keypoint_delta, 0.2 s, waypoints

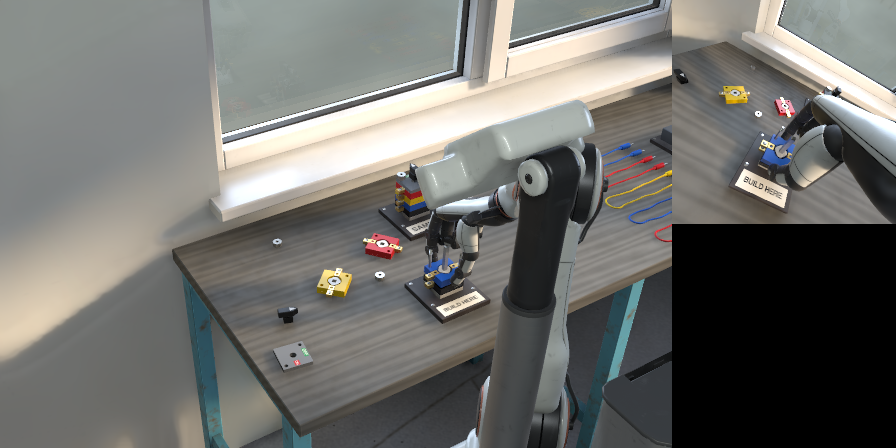R 218 1064 1324, -17 98 -8, -52 -2 85, 34, tips 22 28 176, 21 101 178, 9 64 89, -14 61 80, -32 60 72. Base. Camera 1128, 0 59 81, 100 0 0

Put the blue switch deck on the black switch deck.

R499504501495499513510500486t500508499i502492499m500499501r500500500l501500500 B500501500
